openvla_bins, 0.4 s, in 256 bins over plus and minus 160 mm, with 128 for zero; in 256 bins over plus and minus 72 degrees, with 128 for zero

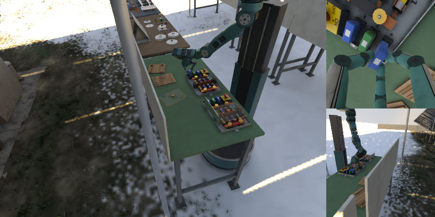R 231 -338 1713, 25 60 76, -93 37 1, 19, tips 0 -21 152, 14 8 150, -14 8 151. Base. Camera 1890, -9 -72 -69

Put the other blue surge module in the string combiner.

128 129 128 128 128 128 8 128 128 128 128 128 128 129 128 128 128 128 128
